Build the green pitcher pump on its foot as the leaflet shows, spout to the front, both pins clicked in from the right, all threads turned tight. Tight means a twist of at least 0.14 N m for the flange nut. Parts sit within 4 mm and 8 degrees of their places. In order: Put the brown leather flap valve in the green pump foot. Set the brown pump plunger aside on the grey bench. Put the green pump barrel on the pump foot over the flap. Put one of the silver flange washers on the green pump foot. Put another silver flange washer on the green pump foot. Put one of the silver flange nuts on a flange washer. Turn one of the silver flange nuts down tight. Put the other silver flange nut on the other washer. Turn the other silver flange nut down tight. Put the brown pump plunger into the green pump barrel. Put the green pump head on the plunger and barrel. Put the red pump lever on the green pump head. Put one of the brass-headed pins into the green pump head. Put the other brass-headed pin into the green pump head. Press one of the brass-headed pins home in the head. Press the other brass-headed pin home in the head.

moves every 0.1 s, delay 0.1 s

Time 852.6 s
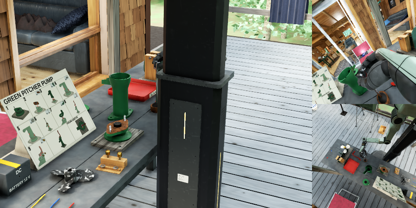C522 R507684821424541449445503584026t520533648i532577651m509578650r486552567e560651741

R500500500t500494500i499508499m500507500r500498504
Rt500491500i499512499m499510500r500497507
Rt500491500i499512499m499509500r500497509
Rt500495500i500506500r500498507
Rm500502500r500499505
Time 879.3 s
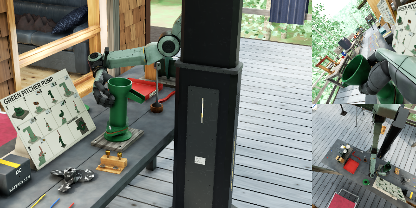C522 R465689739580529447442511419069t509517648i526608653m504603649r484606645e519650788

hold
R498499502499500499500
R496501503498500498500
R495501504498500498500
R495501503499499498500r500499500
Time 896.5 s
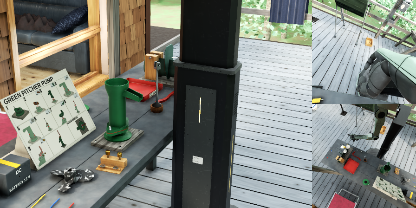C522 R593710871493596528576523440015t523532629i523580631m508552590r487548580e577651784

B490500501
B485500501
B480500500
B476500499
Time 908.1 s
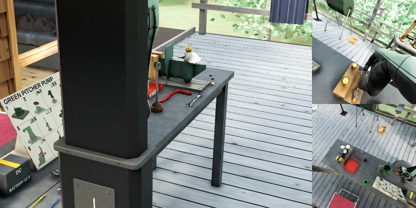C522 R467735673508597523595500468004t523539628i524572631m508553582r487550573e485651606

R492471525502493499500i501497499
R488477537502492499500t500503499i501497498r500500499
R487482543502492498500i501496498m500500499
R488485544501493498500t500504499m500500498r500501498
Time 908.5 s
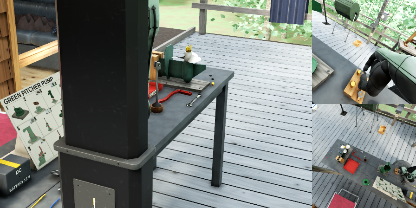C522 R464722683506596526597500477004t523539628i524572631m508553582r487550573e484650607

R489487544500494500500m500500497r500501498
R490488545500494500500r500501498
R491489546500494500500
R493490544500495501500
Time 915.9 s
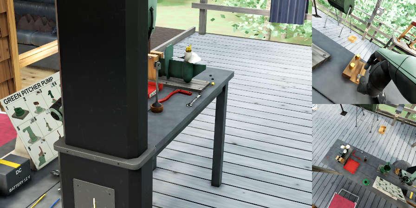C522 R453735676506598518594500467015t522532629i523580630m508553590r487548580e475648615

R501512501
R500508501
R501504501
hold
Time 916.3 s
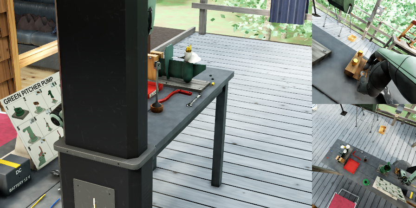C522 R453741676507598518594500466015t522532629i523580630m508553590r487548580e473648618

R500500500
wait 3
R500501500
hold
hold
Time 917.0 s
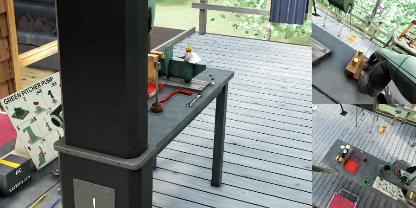C522 R453741676507598518594500466015t522533629i523580630m508553590r487548580e473647618

Rt500502500i500498500
Rt500505500i501495500
hold
Ri500495500
R500501500i500495500
Rt500501500
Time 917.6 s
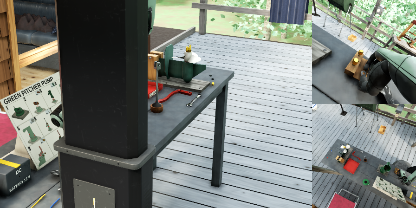C522 R453741676507598518594500466007t522537628i524574630m508553590r487548580e473647618

Rt500502500i501496500
Rt500503500i501496500
Rt500499500i500499500
Rt500501499i500498499m500500498r500500498
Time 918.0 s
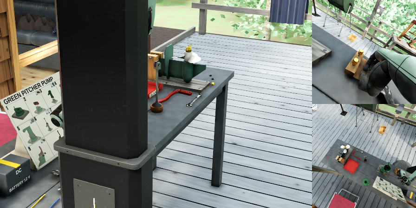C522 R453741676507598518594500466004t522538629i524571631m508553590r487548580e473647618

Rt500502498i500497498m500499496r500500496
Rt500504499i500496499
Rm500500496r500500496
Rm500500496r500500497
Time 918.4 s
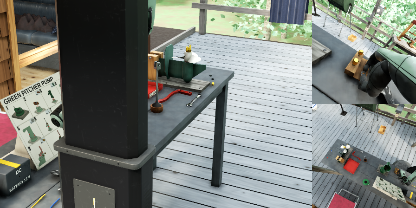C522 R453741676507598518594500466004t522538628i524571630m508552586r487549576e473647618

Rm500500496r500500497
Rm500500496r500501497
hold
Rm500501497r500501497
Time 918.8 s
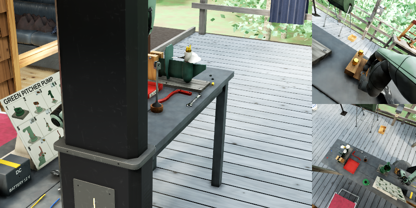C522 R453741676507598518594500466004t522538629i524571631m508552581r487549573e473647618

hold
hold
R500492500
R501482500
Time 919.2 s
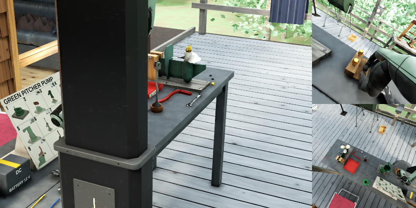C522 R453741676507598518594500466005t522538629i524571631m508553579r487550570e473647618

R505474499500501500500
R512471497501504500500
R528478496502509501500
R542488496503514501500
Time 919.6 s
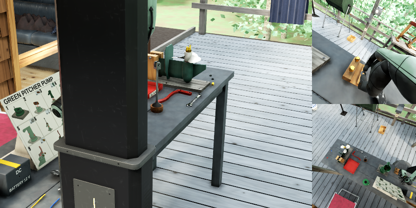C522 R456731676507598518593500464005t522538629i524571631m508553578r487550570e478649613

R548494498504516501500
R549497500504517500500
R549499501503517500500
R549499501503517499500
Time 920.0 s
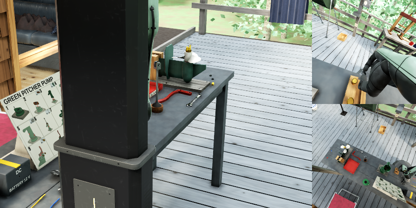C522 R476727675508597521582505443005t522538629i524571631m508553578r487550570e487651606

R549499500502518499500
R550500499501518499500
R550500498501517498500
R549500496500516498500
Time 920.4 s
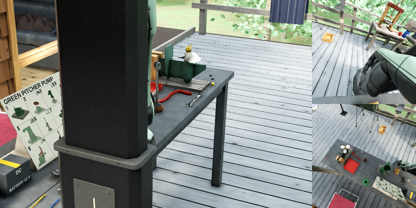C522 R501727675514597520562507422005t522538629i524571631m508553578r487550570e490651604

R549500495499516499500
R549501494498517499500
R547501492497517499500
R543501492497516500500
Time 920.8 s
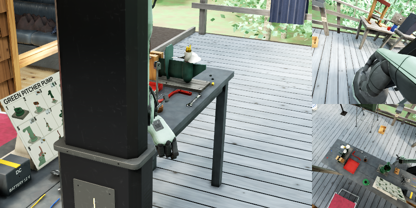C522 R520727673518597515543506410005t522538629i524571631m508553578r487550570e491651607

R538502492497514500500
R533502492497513500500
R526503493497511500500
R520503495497509500500
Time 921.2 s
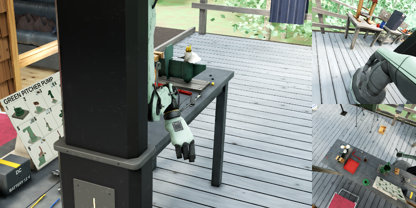C522 R537728669518598506522502402005t522538629i524571631m508553578r487550570e495650615

R511502497498506500500
hold
hold
R500499500500500499500
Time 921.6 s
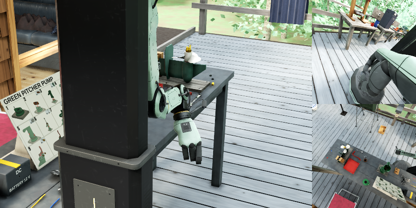C522 R543729668518598502513500401005t522538629i524571631m508553578r487550570e498649619

hold
B503500500
B507500500
B512500500
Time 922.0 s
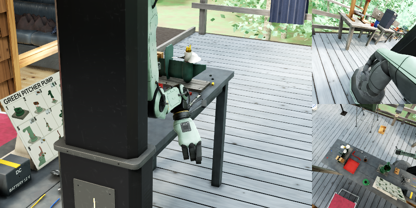C522 R543729668519598502513500401005t522538629i524571631m508553578r487550570e498649619

B518500500
B523500500
B528500500
B532500500
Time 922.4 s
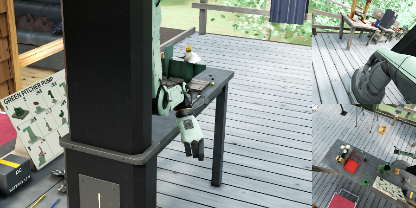C522 R546729675519598502513500401005t522538629i524571631m508553578r487550570e501649626

B537500499
B541500499
B545500500
B548500500
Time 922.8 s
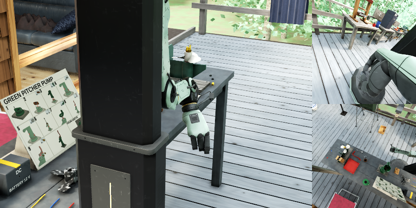C522 R553729689519598502512500401005t522538629i524571631m508553578r487550570e508649641

B552500499
B555500499
B558500499
B559500499
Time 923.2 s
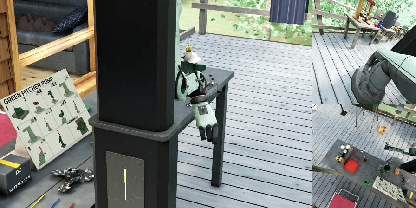C522 R563729710519598502512500401005t522538629i524571631m508553578r487550570e518649662

B561500500
B563500500
B564500499
B565500499
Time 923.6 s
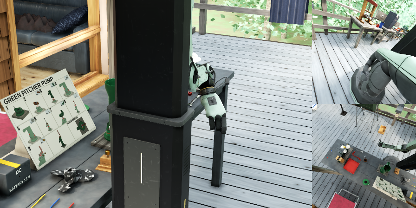C522 R575729735519598502512500401005t522538629i524571631m508553578r487550570e529649686

B565500499
B564500499
B564500499
B563500500
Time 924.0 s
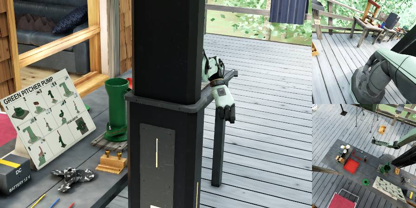C522 R588729761519598502512500401005t522538629i524571631m508553578r487550570e542649713

B561500500
B559500499
B557500499
B555500499
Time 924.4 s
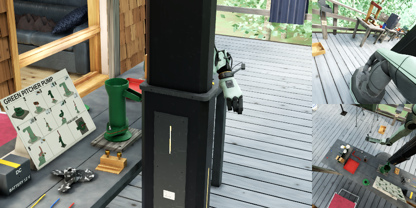C522 R600729786519598502512499401005t522538629i524571631m508553578r487550570e554649737

B551500500
Rt501503499i501496497m500500499r500501499 B548500500
B544500500
B540500499
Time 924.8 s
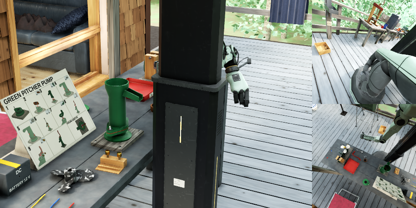C522 R610729807519598502512499401005t522538629i524571631m508553578r487550569e564649759

B536500499
B532500500
B527500500
B522500500
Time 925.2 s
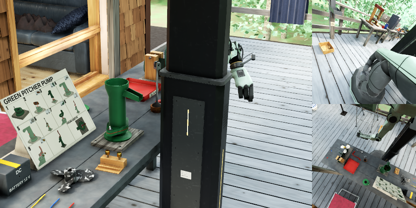C522 R617729822519598502511499401005t523537629i524570630m508553578r487551569e571649773

B516500500
B511500500
B507500500
hold
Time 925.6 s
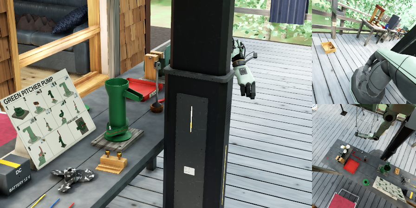C522 R620729829519598502511499401005t523537629i524570630m508553578r487551569e574649780

hold
hold
hold
hold
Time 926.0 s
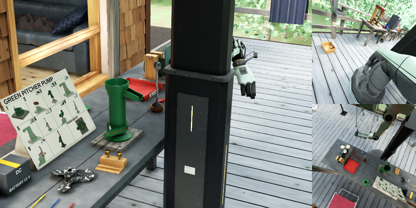C522 R621729829519598502511500401005t523537629i524570630m508553578r487551569e575649781

R488500502500495500500
R474499503500490500500
R465498502500487500500t500505498i500497499
R462498501501484500500
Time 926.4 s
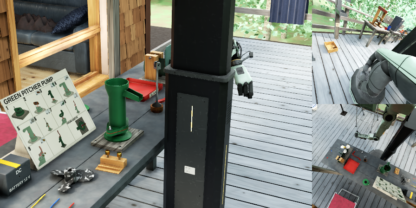C522 R615729830519598503519499402005t523537629i524570630m508553578r487551569e572649778

R463498500501482500500
R466499499501482500500
R468499498501482500500
R470499496500481501500
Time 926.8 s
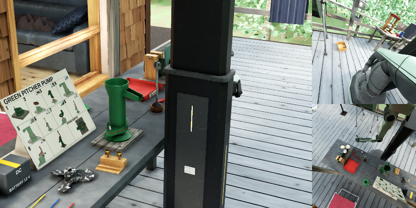C522 R599728830518598509544500410005t522538629i524570630m508553578r487551569e568651768

R472499495500481501500
R473499494501482500500
R474499493501482500500
R476499493500481501500
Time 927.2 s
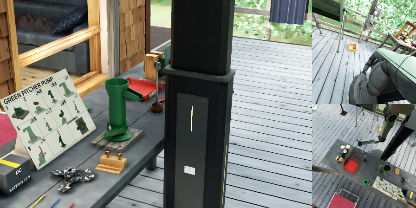C522 R585727828516598514567500426005t522538629i524570630m508553578r487551569e568651758

R477499493500481501500
R478499492500482501500
R479499491501482501500
R479499491501481501500
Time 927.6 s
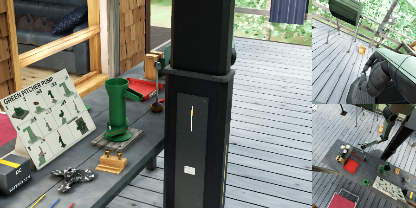C522 R575726825511598518586500448005t522538629i524570630m508553578r487551569e573650750

R480499491500481500500
R481499492500482500500
R481499492500482501500
R482500491500482501500
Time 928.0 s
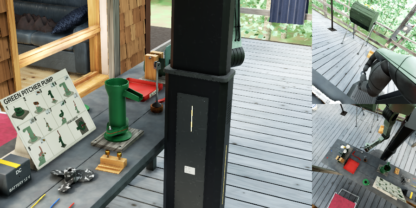C522 R565726821506597521597499475005t522538629i524570630m508553578r487551569e579649745

R483500491500481501500
R483499491500481500500
R483499492500482500500
R483499492500482501500
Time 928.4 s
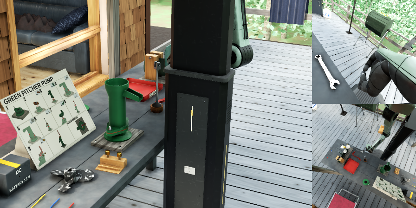C522 R557725817500597522600499503005t522538629i524570630m508553578r487551569e588647743

R484499492500482501500
R484500492500482501500
R484499492500481500500
R485499492500481500500
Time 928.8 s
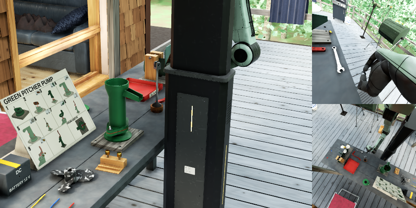C522 R549725813494597522595499531005t522538629i524570630m508553578r487551569e596646745

R485499493500482501500
R484499493500482501500
R484499493500482500500
R484499493500482500500
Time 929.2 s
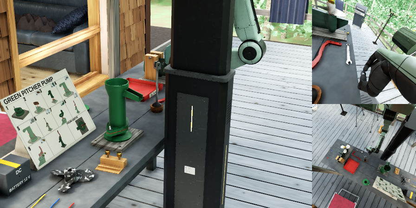C522 R542724810488597520582499557005t522538629i524570630m508553578r487551569e602644748

R484499493499481500500
R484499494499481500500
R484499494500482501500
R484499493500482501500
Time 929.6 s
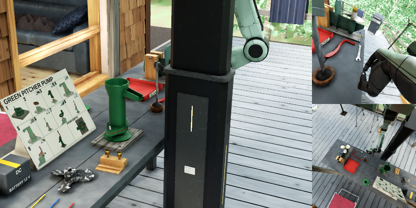C522 R535724806484598515562498578005t522538629i524570630m508553578r487551569e607643752

R483499493500482500500
R482498493500482500500
R482498493500482500500
R483499493500481500500
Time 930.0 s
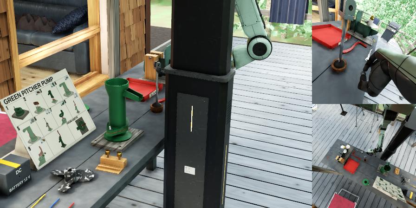C522 R527723803481598510538498592005t522538629i524570630m508553578r487551569e610641755

R482498493500481501500
R482498493500482501500
R481498492500482500500
R481498491499482500500
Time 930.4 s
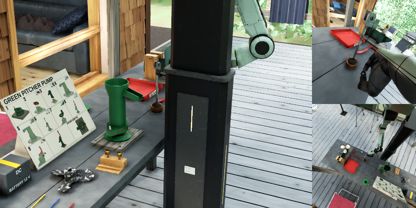C522 R518723799479598504507497600005t522538629i524570630m508553578r487551569e612640756

R480497491499482500500
R480497491500482500500
R479497490500482500500
R479497489500482500500t500505497i500498499
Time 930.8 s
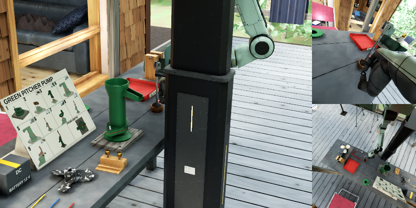C522 R509722794480598498478498598005t522538629i524570630m508553578r487551569e612641755

R479497489500482501500
R479497488499481501500
R478497487499481500500
R478496486499482500500
